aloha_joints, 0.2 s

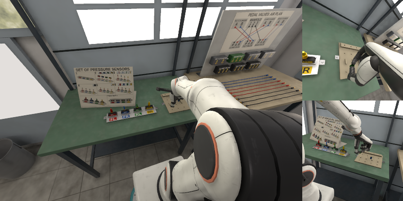R joints 22 -12 133 -24 26 19, 499 -185 928, 1 0 -100, 83 -56 1, 0, tips 25 51 154, 26 80 157, 9 63 89, -14 60 80, -31 59 72. Torso joints 422. Base. Camera 19 131 1492, 69 -21 -70, -30 -95 0
[0.390, -0.202, 2.317, -0.419, 0.461, 0.326, 0.00, 0.025, 0.051, 0.154, 0.026, 0.080, 0.157, 0.009, 0.063, 0.089, -0.014, 0.060, 0.080, -0.031, 0.059, 0.072, 0.422, 0.000, 0.000, 0.000]

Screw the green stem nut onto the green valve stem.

[0.280, -0.249, 2.285, -0.477, 0.579, 0.360, 0.00, 0.026, 0.058, 0.151, 0.027, 0.073, 0.153, 0.009, 0.063, 0.089, -0.015, 0.062, 0.079, -0.030, 0.059, 0.072, 0.422, 0.000, 0.000, 0.000]
